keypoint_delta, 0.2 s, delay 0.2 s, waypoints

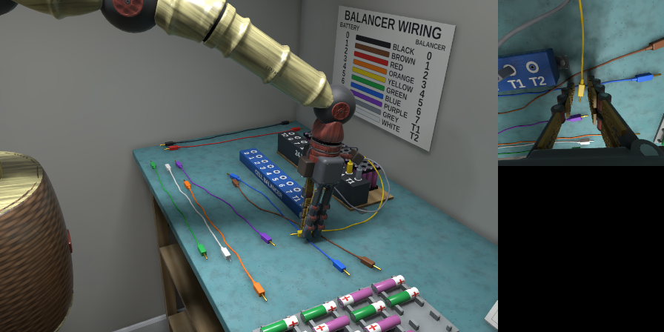R 131 545 780, -13 99 -4, 34 0 -94, 25. Base. Camera 576, 0 45 89, 100 0 0

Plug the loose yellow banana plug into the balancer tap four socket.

R500509499501500501501500501 B500500500
